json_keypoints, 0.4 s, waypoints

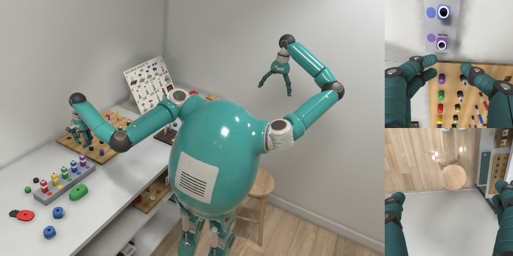R 361 -90 1233, 0 0 -100, 0 100 0, 126, tips 0 -75 146, 12 74 147, -12 74 147. L -264 604 943, 1 4 -100, -5 100 4, 34, tips 0 26 145, 12 -25 147, -12 -25 147. Base. Camera -1104 -435 1896, 74 39 -55, 52 -85 9
{"right": {"points": [361.2, -89.9, 1353.1, 361.1, -162.7, 1233.0, 361.3, -16.6, 1233.3], "thumb": [0.0, -74.9, 145.6], "index": [11.5, 73.6, 146.7], "middle": [-11.5, 73.6, 146.7]}, "left": {"points": [-265.9, 598.5, 1062.5, -265.9, 630.4, 943.7, -263.1, 577.0, 941.5], "thumb": [0.0, 25.7, 145.4], "index": [11.5, -24.7, 146.6], "middle": [-11.5, -25.2, 147.1]}, "base": [0.0, 0.0, 0.000]}

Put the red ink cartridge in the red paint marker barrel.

{"right": {"points": [361.1, -89.6, 1353.3, 361.0, -162.4, 1233.1, 361.2, -16.3, 1233.4]}, "left": {"points": [-146.7, 690.1, 1054.4, -146.4, 728.9, 937.8, -144.9, 676.1, 932.3], "thumb": [0.0, 25.0, 145.5], "index": [11.5, -24.9, 146.5], "middle": [-11.5, -25.3, 147.0]}, "base": [-0.1, 0.0, 0.000]}
